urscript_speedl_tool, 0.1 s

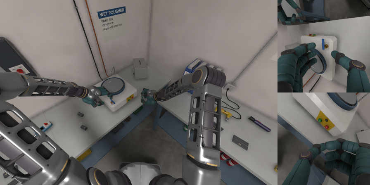R 47 963 756, -51 73 45, 14 -44 89, 0, tips 0 0 232, 37 17 173, 0 18 173, -37 17 173. L -316 813 640, 38 83 41, -63 56 -54, 62, tips 0 46 232, 37 -44 235, 0 -44 235, -37 -44 235. Camera 1928, 0 75 67, 100 0 0

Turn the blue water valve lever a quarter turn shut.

halt
